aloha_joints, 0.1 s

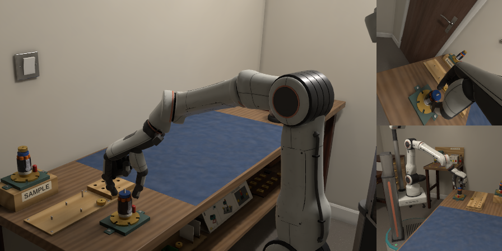R joints 54 0 112 21 50 -73, 451 -363 103, 0 0 -100, 97 -25 0, 26, tips 21 33 177, 21 96 179, 10 63 90, -14 61 82, -31 59 74. Torso joints 337. Base. Camera 380 789 703, -9 -94 -33, -100 8 3
[0.940, -0.004, 1.958, 0.369, 0.873, -1.271, 0.19, 0.021, 0.033, 0.177, 0.021, 0.096, 0.179, 0.010, 0.063, 0.090, -0.014, 0.061, 0.082, -0.031, 0.059, 0.074, 0.337, 0.000, 0.000, 0.000]

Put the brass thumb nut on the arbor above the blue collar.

[0.940, -0.003, 1.958, 0.369, 0.873, -1.270, 0.18, 0.021, 0.035, 0.177, 0.021, 0.098, 0.179, 0.009, 0.062, 0.097, -0.014, 0.059, 0.086, -0.030, 0.058, 0.078, 0.337, 0.000, 0.000, 0.000]
